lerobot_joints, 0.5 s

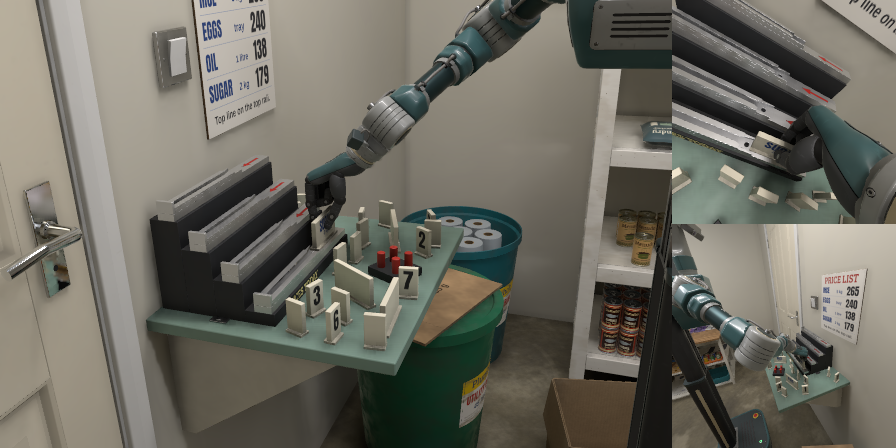R joints 48 51 -89 105 11 -51 96, 509 -134 874, 7 19 -98, 99 -13 5, 0, tips 15 36 124, 16 55 125, 6 45 63, -10 42 56, -22 42 51. Torso joints 844. Base. Camera 128 951 1331, 29 -88 -37, -95 -30 -4
{"j1.pos": 48.3, "j2.pos": 50.8, "j3.pos": -89.1, "j4.pos": 104.8, "j5.pos": 10.5, "j6.pos": -50.5, "j7.pos": 95.6, "grip.pos": 0, "thumb_x.pos": 15.3, "thumb_y.pos": 36.1, "thumb_z.pos": 123.9, "index_x.pos": 16.4, "index_y.pos": 55.2, "index_z.pos": 125.2, "middle_x.pos": 6.3, "middle_y.pos": 44.7, "middle_z.pos": 63.1, "ring_x.pos": -10.5, "ring_y.pos": 42.2, "ring_z.pos": 56.0, "little_x.pos": -22.1, "little_y.pos": 42.0, "little_z.pos": 51.1, "t1.pos": 843.6, "forward.pos": 0.0, "left.pos": 0.0, "turn_left.pos": 0.0}

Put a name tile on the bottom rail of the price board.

{"j1.pos": 48.1, "j2.pos": 49.8, "j3.pos": -89.0, "j4.pos": 104.2, "j5.pos": 10.3, "j6.pos": -50.9, "j7.pos": 95.7, "grip.pos": 0, "thumb_x.pos": 15.3, "thumb_y.pos": 39.1, "thumb_z.pos": 122.9, "index_x.pos": 16.4, "index_y.pos": 53.2, "index_z.pos": 124.2, "middle_x.pos": 6.3, "middle_y.pos": 44.7, "middle_z.pos": 63.0, "ring_x.pos": -10.7, "ring_y.pos": 42.4, "ring_z.pos": 55.6, "little_x.pos": -21.7, "little_y.pos": 42.0, "little_z.pos": 51.2, "t1.pos": 843.6, "forward.pos": -0.1, "left.pos": 0.0, "turn_left.pos": 0.0}
